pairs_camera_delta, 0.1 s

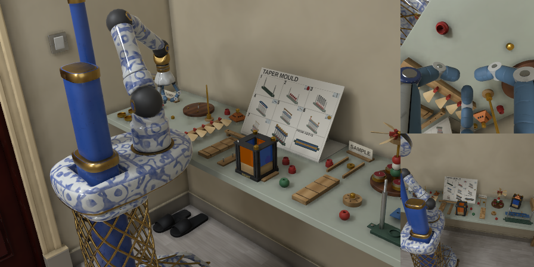R -149 -144 2152, 9 90 42, 57 -39 72, 24, tips 0 -20 132, 17 10 133, -17 9 133. Base. Camera 891, -8 -90 -42

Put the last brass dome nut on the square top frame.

position x=+1 y=-15 z=+62 rotation rx=+0.5 ry=-0.2 rz=+0.4 grip=+1 thumb thumb_x=+0 thumb_y=+0 thumb_z=+0 index index_x=+0 index_y=+0 index_z=+0 middle middle_x=+0 middle_y=+0 middle_z=+0
